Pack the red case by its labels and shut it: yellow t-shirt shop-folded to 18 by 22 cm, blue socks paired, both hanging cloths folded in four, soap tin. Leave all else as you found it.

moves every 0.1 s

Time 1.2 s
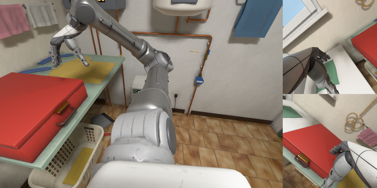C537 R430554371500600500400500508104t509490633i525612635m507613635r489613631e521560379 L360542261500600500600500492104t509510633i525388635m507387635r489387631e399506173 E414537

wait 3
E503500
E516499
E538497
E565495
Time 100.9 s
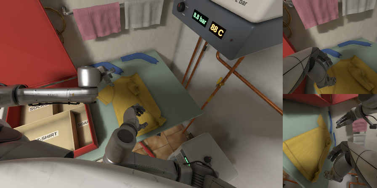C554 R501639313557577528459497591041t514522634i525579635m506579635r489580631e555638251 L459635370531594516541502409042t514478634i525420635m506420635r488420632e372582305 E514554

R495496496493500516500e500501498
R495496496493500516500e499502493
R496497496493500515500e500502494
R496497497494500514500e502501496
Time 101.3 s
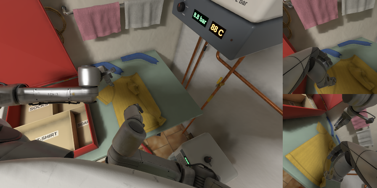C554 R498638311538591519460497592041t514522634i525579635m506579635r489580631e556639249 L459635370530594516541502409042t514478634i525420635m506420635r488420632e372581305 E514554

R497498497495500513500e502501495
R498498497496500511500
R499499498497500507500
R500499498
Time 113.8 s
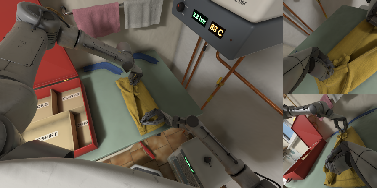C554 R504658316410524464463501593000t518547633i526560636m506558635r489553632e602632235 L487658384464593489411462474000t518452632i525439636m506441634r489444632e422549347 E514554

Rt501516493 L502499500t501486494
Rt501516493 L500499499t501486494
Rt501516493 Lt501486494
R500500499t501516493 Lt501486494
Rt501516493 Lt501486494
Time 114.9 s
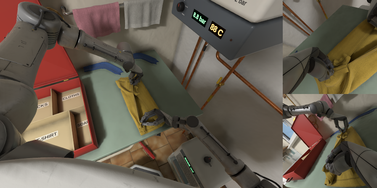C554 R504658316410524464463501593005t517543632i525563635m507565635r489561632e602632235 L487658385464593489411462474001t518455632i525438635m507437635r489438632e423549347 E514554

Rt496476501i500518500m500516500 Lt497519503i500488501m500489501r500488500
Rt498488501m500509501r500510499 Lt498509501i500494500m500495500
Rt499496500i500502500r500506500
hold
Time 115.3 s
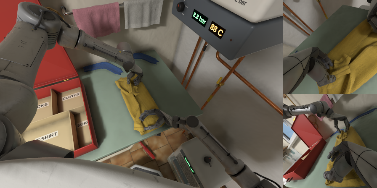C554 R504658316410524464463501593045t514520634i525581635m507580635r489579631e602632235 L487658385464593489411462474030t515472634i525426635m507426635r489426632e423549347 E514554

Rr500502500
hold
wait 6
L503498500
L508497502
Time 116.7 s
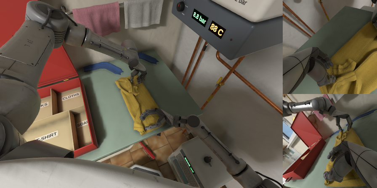C554 R506657317411527464463501593044t514520634i525580635m507581636r489581631e603631236 L493657388464593489411462474030t515473634i525426635m507426635r489426632e428549348 E514554

R526482511505500488500i500501500 L511489504501497498500t500503500i500497500m500496500r500496500
R519481508506500486500 L507476502503493494500t499506500i500493500m500493500r500493500
R510482503507499486500 L503469501504489491500t499507500m500493500r500493500
R501498500500500500500 L499510497499503503500
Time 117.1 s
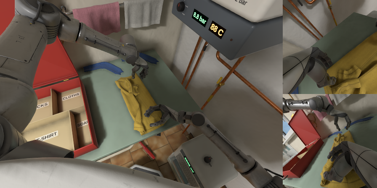C554 R511654319413535465463501593045t514520634i525581635m507581636r489581631e609628238 L496649389471595490412470465043t514478634i525420635m507420635r489419632e425544348 E514554

hold
L501513498498504503500
hold
hold
L500499498
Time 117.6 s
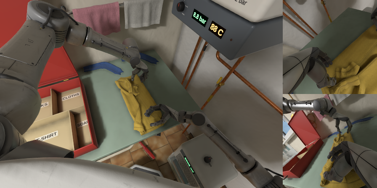C554 R512654320413535465463501593045t514520634i525581635m507581636r489581631e609627238 L495655388465593489411464472045t514480634i525419635m507419635r489418632e429548349 E514554

R499499499e478516489
R499499499501500500500e461526480
Re456525481
Re455520485
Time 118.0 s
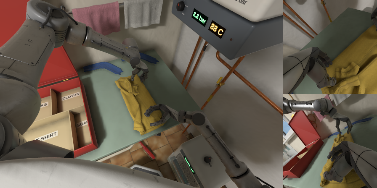C554 R511654320413536465463500593045t514520634i525581635m507581636r489581631e596635231 L495655388465593489411464472045t514480634i525419635m507419635r489418632e429548349 E514554

Re452518488
Re457513493
R500500499
hold
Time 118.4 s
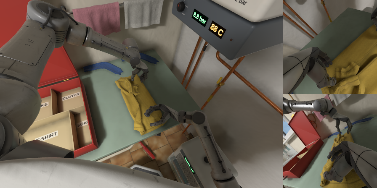C554 R511654320413536465463500593045t514520634i525581635m507581636r489581631e581641227 L495655388465593489411464472045t514480634i525419635m507419635r489418632e429548349 E514554

Re497501502
hold
hold
R498493499503500494500t501504500i500497500m500496500r500497500 L496491497501499498500t501495500i500503500m500503500r500504500
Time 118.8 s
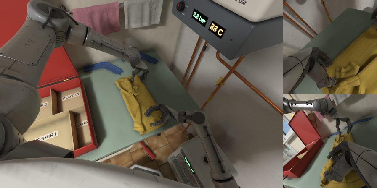C554 R511654319413536465463500593045t514520634i525581635m507581636r489581631e580641227 L495655388465593489411464472045t514480634i525419635m507419635r489418632e429548349 E514554

R497487498505499488500t501505500i500495500m500494500r500495500 L492484495502497495500t501492500i500506500m500506500r500507500
R494485496507499486500t501505500i500495500r500495500 L489481495502497494500t502489500i500509500m500510500r500510500
R492487496507499485500t501505500i500495500m500494500r500495500 L488483494502497494500t502489500i500510500m500511500r500511500
R490488496507499486500t501504500i500495500m500494500r500495500 L486490493502497495500t501491500i500511500m500511500r500506500
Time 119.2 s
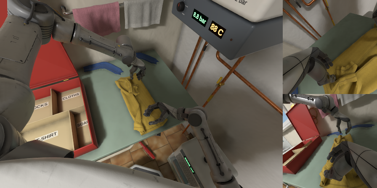C554 R510650319423555468462500593034t514526634i525576636m507574636r489576631e581641228 L492648387473596491410472467025t515469634i525428635m507428635r489428632e419544347 E514554

R489490495507499486500t501504500i500495500m500494500r500495500 L483497491501497496500t500496499i500502500m500501500r500504500
R488494494507500486500t501504500i500495500m500494500r500495500e497500506 L481499490501498497500t500501500i500501500m500501500r500502500e480497493
R487496494507500486500t501504500i500495500m500494500r500495500e491501505 L482499490501498497500t500499500i500502500m500502500r500503500
R484497492507499486500t501504500i500495500m500494500r500495500e493501508 L482500490501498497500t500497499i500504499m500503499
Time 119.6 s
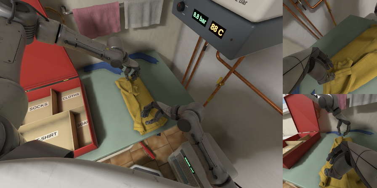C554 R505648317436573474462499592022t515530634i525570636m507567636r489570631e579641230 L484647384479597492410477464018t516466634i525432635m507432635r489433632e409542343 E514554

R480498490507499485500t501504500i500494500m500494500r500495500e497499511 L480501490501498497500t501488497i499507498m500504499
R476499489507500485500t501504500i500494500m500494500r500495500e493500511 L480501490501498497500t500499500i500501500m500501500
R474500488507500486500t501504500i500494500m500494500r500495500e490500512 L482502490501499498500t500497499i500501500m500501500
R473501487507500486500t501504500i500494500m500494499r500495500e491499516 L486507491t499506502i501497502m500500501
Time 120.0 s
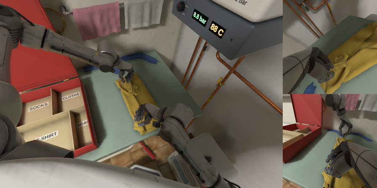C554 R496648314454587482461498592010t516535634i525563636m507559636r489563632e576641234 L476648380483598493410481461009t517461633i525436635m507435635r489434632e400543338 E514554

R473502487507500486500t501504500i500494499r500495500e492498520 L490510494500499499500t499500500i499500500m500501500
R475503488506500486500t501504500i500494499r500494500e491497522 L492513495t500492498i499504499m500503499
R477505488506499486500t501504500i500496500r500495500e486498517 L493512496t500501501i500501500m499500500
R481516489506499488500t501504500e485500506 L495511496m500499500
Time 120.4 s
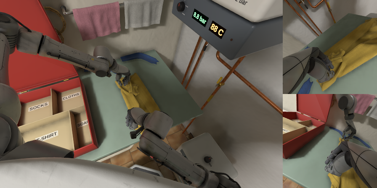C554 R486650309474596491460498592000t517540634i525556635m507555635r489557632e572640241 L472654378484598493410482460004t517457633i524438635m507437635r489434632e397546337 E514554

R485526490505500490500t501504500 L497509497i501497501m500498501
R490527492503500493500t501504500i500499500 L499509497
R495521495502500496500t500501499i500498499 L501508498t500501500
R504512500501500498500t501508497i499494498m500497499 L508505502
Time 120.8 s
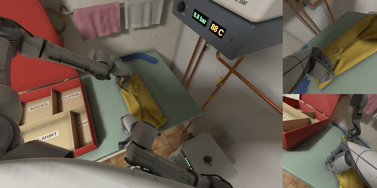C554 R481661307486599496460498592000t517543634i525555636m507555635r489556632e568641239 L471658378484598493410482460012t516463635i525435636m506435635r489434632e397550337 E514554

R513504504t501515494i498491496m499495498 L514503505
R517501506t501516494i498491496 L518502506
R518499507t500506498i499496498m500499499 L518501506
R518497507t500501500i499497499m500500501r500497500 L518499506
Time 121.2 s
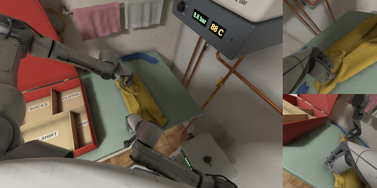C554 R487662309486599496460498592000t518546633i526554635m506553634r489556632e572641239 L477660381484598492410482460012t516463634i525435636m506435635r489434632e402552339 E514554

R520496508t500508497i498493498m500498499r500496500 L518498507
R521496508t501516494i497488496m500496498 L518498507
R522495508t502519492i496487495m500495497e513497501 L519499506
R524497509t502519492i496488495e514497499 L518499506
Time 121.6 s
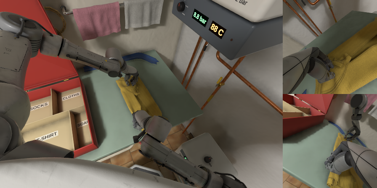C554 R496661313486599496460498592000t518546633i526554636m507553634r489552632e578639240 L485660384484598492410482460012t516463634i525435636m506435635r489434632e409553342 E514554

R526500510t502518493i496487495 L518499507
R527501511t502518492 L519499507
R527500511t502518492 L519499507
R527500511t502518492 L519499506
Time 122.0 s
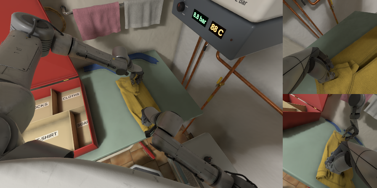C554 R507661318486599496460498592000t518547633i525554636m507553634r489552632e586637240 L493660388484598492410482460012t516463634i525435636m506435635r489434632e416554345 E514554

R525500510t502518492 L517498506
R516500506t502518492 L511498503
Rt502518492
Rt502518492
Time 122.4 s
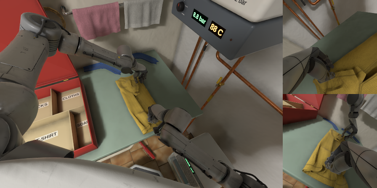C555 R514661321486599496460498592000t518547633i525554636m507553634r489552632e591636240 L497660389484598493410482460012t516463634i525435636m506435635r489434632e420555346 E514554

Rt502518492
Rt502518492
Rt502518492
Rt502518492
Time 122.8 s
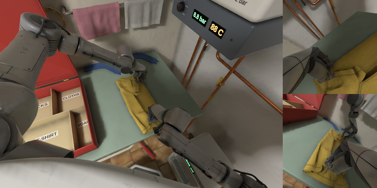C554 R514662321486599496460498592000t518547633i525554636m507553634r489552632e591636240 L497660390484598493410482460012t516463634i525435636m506435635r489434632e420555346 E514554

R500500499t502518492
Rt502518492
Rt502518492
R500499499t502518492
Rt502518492
Rt502518492
Rt502518492
Rt502518492
Rt502518492
Rt502518492
Rt502518492
Rt502518492
Rt502518492
Rt502518492
Rt502518492
Rt502518492
Rt502518492
Rt502518492
Rt502518492
Rt502518492
Rt502518492
Rt502518492
Rt502518492
Rt502518492
Rt502518492
Rt502518492
Rt502518492
Rt502518492
Rt502518492
Rt502518492
Rt502518492
Rt502518492
Rt502518492
Rt502518492
Rt502518492
Rt502518492
Rt502518492
Rt502518492
Rt502518492
Rt502518492
Rt502518492
Rt502518492
Rt502518492
Rt502518492
Rt502518492
Rt502518492
Rt502518492
Rt502518492
Rt502518492
Rt502518492
Rt502518492
Rt502518492
Rt502518492
Rt502518492
Rt502518492
Rt502518492
Rt502518492
Rt502518492
Rt502518492
Rt502518492
Rt502518492
Rt502518492
Rt502518492
Rt502518492
Rt502518492
Rt502518492
Rt502518492
Rt502518492
Rt502518492
Rt502518492
Rt502518492
Rt502518492
Rt502518492
Rt502518492
Rt502518492
Rt502518492
R500499499t502517492 L500498499t500501500
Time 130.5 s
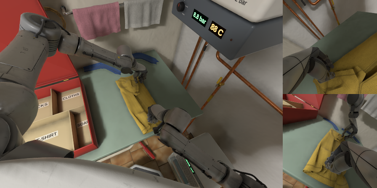C554 R514662321486599496460498592000t518547633i525554636m507553634r489552632e591636240 L497660390484598493410482460012t516463634i525435636m506435635r489434632e420555346 E514554

R500492500502500496500t501511495i498492496m500500499r500504500 L504484500500497500500t499504500i500496500m500496500r500496500e501490501
R500483502505500492500t499496499i500506500m500508501r500512501 L507466502501493500500t499508500i500493500m500493500r500493500e499482502
R497484506505500491500t497484501i500516500m500514501r500516500 L504457500502490498500t498510500i500490500m500490500r500490500e488479498
R493490510504500493500t497481501i499518500m501519502r500518500 L496459496503488496500t498510500i500490500m500490500r500490500
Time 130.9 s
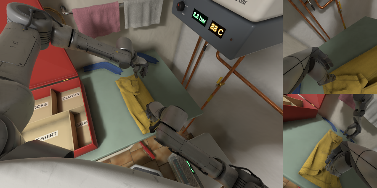C554 R513657323496600502460497592008t517539633i525563636m507562635r489564632e589636244 L498646390487599493415485450029t515472635i525427636m507427635r489426632e417549346 E514554

R489497514502499496500t497485502m500514501r500511499 L485463491504487494500i500493500m500493500
R487500516r500507500 L476467486505486494500m500496500
R490507512r500503500 L469470482505487494500
R495513505 L466473480505487494500
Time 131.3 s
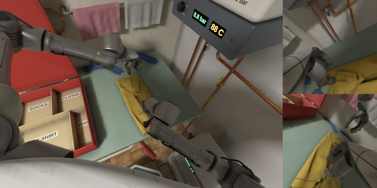C555 R509659329499600502459497591030t515528634i525573636m507573636r489574631e585635251 L488632385496600499426497433039t514477634i525422636m507421635r489421632e399547337 E514554

R499515499 L465475479505488494500
R501512498 L464477478505488495500
R501508499 L464478477505488495500
R500505499 L464478477505488494500
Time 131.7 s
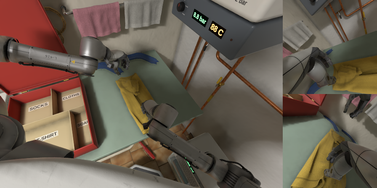C554 R509663330499600503459497591030t515528635i525573636m507573636r489574632e584636249 L473622377504600508439509421039t514477635i525422636m507421635r489421632e379546323 E514554

R500504499 L465479475506489495500
R501503498 L467479473508490496500
R503501495 L468480470508491496500
R505500490 L469482469508491495500e476482460
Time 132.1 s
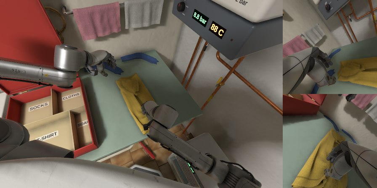C554 R509664329499600503459497591029t515529634i525574636m507573636r489574632e585636248 L459613366510597520453522415039t514477635i525422636m507421635r489421632e365542306 E514554

R506500487t500499500 L470484469507491496500
R506500487 L472487470506492497500
R505500490t500498500 L480491477505494498500
R504501493t500497500 L489495486503497498500
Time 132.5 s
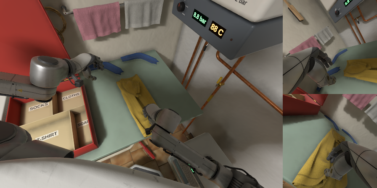C554 R511664325499600503459497591029t515529634i525574636m507573636r489574632e587636245 L449607357512594531463533413039t514477635i525422636m507421635r489421632e358533292 E514554

R503500495 L494499492501498499500e500490495
R503500495i500500499 L495499493e503484499
R503500494 L494497493501499500500e504480499
R504500491e505499496 L496497494501499500500e503486499
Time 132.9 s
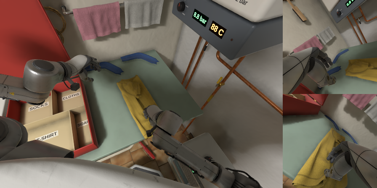C554 R512664322499600503459497591030t515528634i525574635m507573636r489574632e588637242 L446606354512594532466535413039t514477635i525422636m507421635r489421632e358527290 E514554

R506500488e506499494 L498498496
R506500487t500497500e506500491
R506499487e505500491
R504491492i500499501e503499498
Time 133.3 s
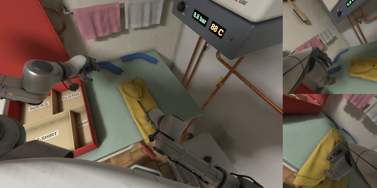C554 R515664317499600503459497591031t515526634i525574635m507573636r489574632e591637239 L446606354512594532466534413039t514477635i525422636m507421635r489421632e358526290 E514554

R501482497t500502500i500501500m500498499r500498500e500499507
R500478500t501509499i500497500m500497499r500495500e498498512
R500478500t501516497i499494498m500495498
R500485500t500499500i500500501m500502500r500502500
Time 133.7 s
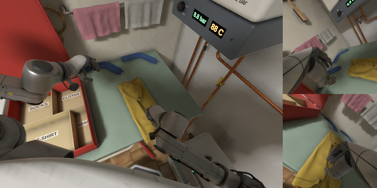C554 R514655318499600503459497591017t516537632i524570634m507570634r489570632e591636241 L446606354512594532466534413039t514477635i525422636m507421635r489421632e358526290 E514554

Rt499494501i500502501
R501498499
hold
hold
hold
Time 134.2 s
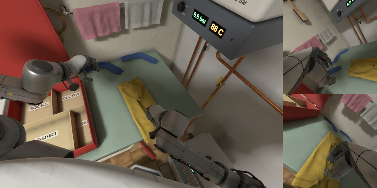C554 R514655318499600503459497591029t515528634i525573636m507574635r489574632e590636242 L446606354512594532466534413039t514477635i525422636m507421635r489421632e358526290 E514554

R501481500505501502500t499497500i500503499m500503500r500503500
R501464501509502504500t499493500i500507499m500506500r500506500
R502461502511504504500i500507500m500506500r500506500
R502466503512506504500
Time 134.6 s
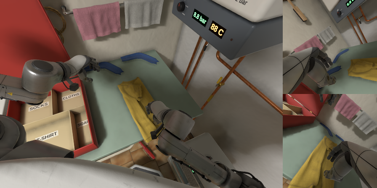C554 R515643319495599513462486591040t514523634i525579635m507579635r489579632e590636242 L446606354512594532466534413039t514477635i525422636m507421635r489421632e358526290 E514554

R502470506513507504500
R502474508512508504500
R502479509512508504500e492503496
R502484509511508503500e493503496
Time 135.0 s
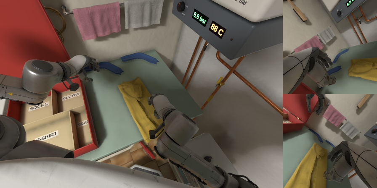C554 R515632324492594532474467591043t514521634i525580635m507580635r489581632e586638240 L446606354512594532466534413039t514477635i525422636m507421635r489421632e359526290 E514554

R502490508509506502500
R502494507506505502500
R501497503
R501498500502501501500
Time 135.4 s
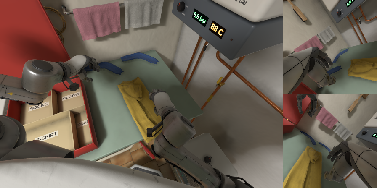C554 R516629327492591541482459589043t514521634i525580635m507580635r489581632e584639238 L446606354512594532466534413039t514477635i525422636m507421635r489421632e359526290 E514554

R501499499501500500500
hold
hold
hold
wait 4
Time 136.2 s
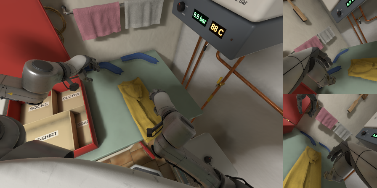C554 R516629327492591541482458589043t514521634i525580635m507580635r489581632e584639238 L446606354512594532466534413039t514477635i525422636m507421635r489421632e359526290 E514554

B498501503
B494504513
B487508528
B479512542
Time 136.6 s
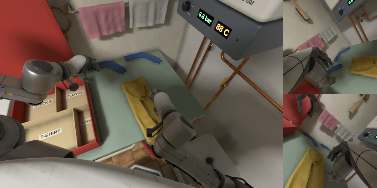C555 R515629327492591541482458589043t514521634i525580635m507580635r489581632e582639237 L445606354512594532466534412039t514477635i525422636m507421635r489421632e357525288 E514554

B473515553
B468517563
B465519570
B463520574
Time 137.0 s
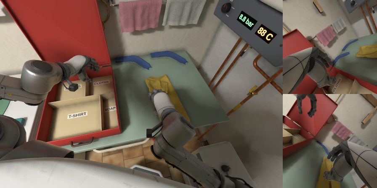C554 R516629327492591541482458589043t514521634i525580635m507580635r489581632e584639237 L446606354512594532466534413039t514477635i525422636m507421635r489421632e358525289 E514554

B464520574
B465519571
B468517565
B472515556
